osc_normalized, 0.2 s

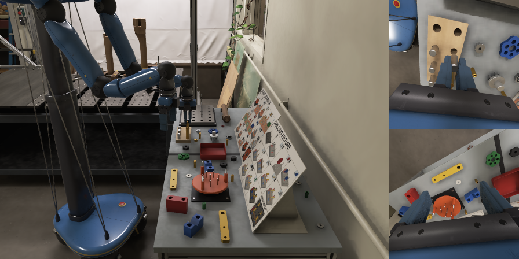R 585 -228 257, 0 0 -100, 0 100 0, 94. L 532 203 86, 1 0 -100, 96 28 1, 15. Base. Camera 1051 -1412 798, -26 87 -41, 96 28 0

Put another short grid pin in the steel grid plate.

[0.000, 0.000, 0.000, 0.000, 0.000, 0.000, -1.00, -0.033, 0.170, 0.110, -0.003, 0.002, 0.104, 1.00, 0.000, 0.000, 0.000]
